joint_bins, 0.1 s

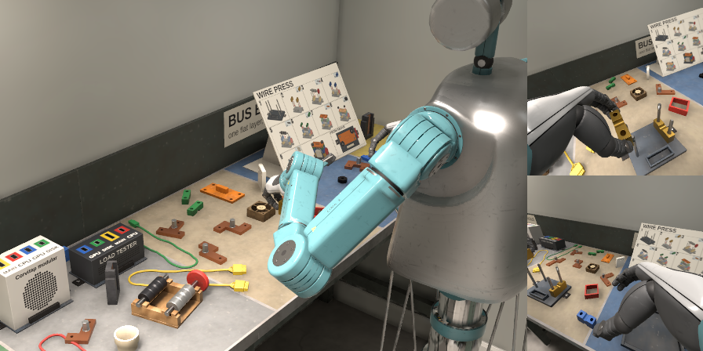R joints -21 55 11 128 68 -49 32, 362 -270 182, 0 58 -82, 100 1 0, 76, tips 15 1 124, 24 92 125, 7 93 126. L joints 28 40 -46 126 26 -69 70, 419 97 164, 0 -43 -90, -100 -1 0, 54, tips 15 -12 124, 24 -81 126, 6 -82 126. Torso joints 431. Base. Camera -477 1339 1002, 56 -70 -44, -78 -62 1

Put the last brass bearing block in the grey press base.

128 128 128 128 128 128 128 203 128 128 128 128 128 128 128 128 128 129 125 127 124 126 129 127 105 128 128 128 128 128 128 128 128 128 128 128 128 128
